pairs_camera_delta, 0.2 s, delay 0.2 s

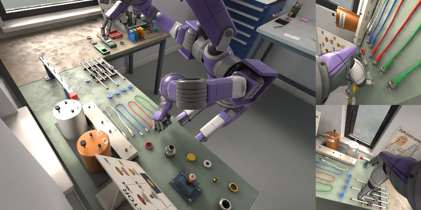R -190 -332 841, -3 76 65, -81 36 -46, 96, tips 15 -12 123, 21 106 124, 4 106 125, -13 107 122. L 33 121 865, 30 89 36, 72 -45 52, 13, tips 17 -28 107, 17 -67 107, 6 -44 74, -10 -40 66. Base. Camera 720, 11 -68 -73

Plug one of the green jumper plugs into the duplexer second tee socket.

R: position x=+0 y=+0 z=+0 thumb thumb_x=+0 thumb_y=+0 thumb_z=+0 | L: position x=-14 y=+2 z=+17 rotation rx=+0.0 ry=-0.1 rz=+0.1 grip=+1 thumb thumb_x=+0 thumb_y=+1 thumb_z=+0 index index_x=+0 index_y=+0 index_z=+0 middle middle_x=+0 middle_y=+0 middle_z=+1 ring ring_x=+0 ring_y=+0 ring_z=+0 | base forward=+0 left=+0 turn_left=+0.0
